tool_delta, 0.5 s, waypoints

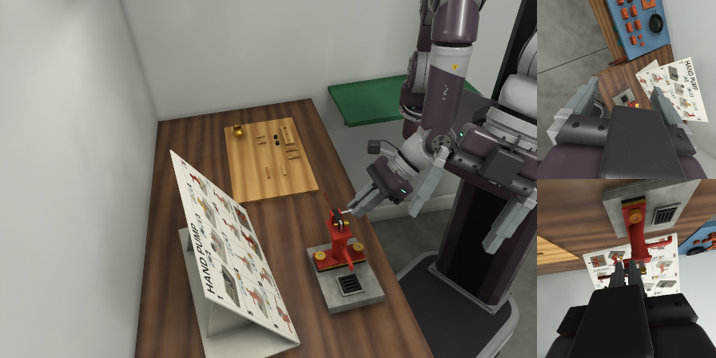R 143 658 637, -69 71 -15, 22 0 -98, 11. L 210 412 363, -43 86 -28, -86 -30 41, 94. Base. Camera 815, -5 66 75, 100 8 0

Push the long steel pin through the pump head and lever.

R487500513500500500489 L500500500500500500500 B500500500
